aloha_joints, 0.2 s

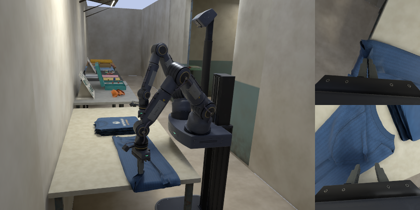R joints -33 37 -22 127 -15 23 54, 344 -128 124, 0 0 -100, -43 -90 0, 40. L joints 20 42 -7 98 -26 34 15, 448 370 67, 0 0 -100, 32 -95 0, 3. Torso joints 591. Base. Camera 650 1474 706, -24 -94 -26, -97 23 4
[0.341, 0.740, -0.116, 1.719, -0.445, 0.587, 0.266, 0.03, -0.568, 0.652, -0.387, 2.213, -0.265, 0.410, 0.942, 0.36, 0.591, 0.000, 0.000, 0.000]

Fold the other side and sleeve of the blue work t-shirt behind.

[0.337, 0.729, -0.144, 1.730, -0.413, 0.577, 0.338, 0.05, -0.569, 0.652, -0.387, 2.213, -0.265, 0.410, 0.942, 0.36, 0.591, 0.000, 0.000, 0.000]
